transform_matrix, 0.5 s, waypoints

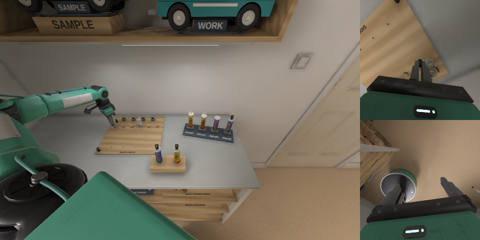R 413 -427 146, 0 0 -100, 0 -100 0, 110. L 446 734 86, 0 0 -100, 24 97 0, 7. Base. Head 31 41. Camera 125 44 659, 64 38 -66, 51 -86 0
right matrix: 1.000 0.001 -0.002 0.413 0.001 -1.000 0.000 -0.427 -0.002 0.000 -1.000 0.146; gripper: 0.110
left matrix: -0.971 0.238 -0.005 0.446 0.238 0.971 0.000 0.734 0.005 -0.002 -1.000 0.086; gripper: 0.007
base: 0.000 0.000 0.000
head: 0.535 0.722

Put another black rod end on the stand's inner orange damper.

right matrix: 1.000 0.001 -0.001 0.413 0.001 -1.000 0.001 -0.427 -0.001 -0.001 -1.000 0.145
left matrix: -0.917 0.398 -0.004 0.542 0.398 0.917 -0.002 0.567 0.003 -0.004 -1.000 0.136; gripper: 0.000
head: 0.532 0.723
